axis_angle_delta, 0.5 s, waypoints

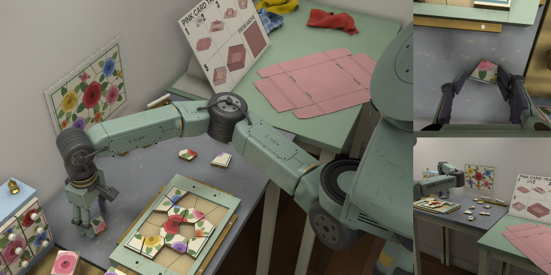R 783 165 26, 0 0 -100, -8 100 0, 67. Base. Camera 176 680 976, 36 -65 -67, -88 -48 -1

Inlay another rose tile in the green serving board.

position: 0.0 0.0 -0.1; gripper: 5.3
base: 0.0 0.0 0.0
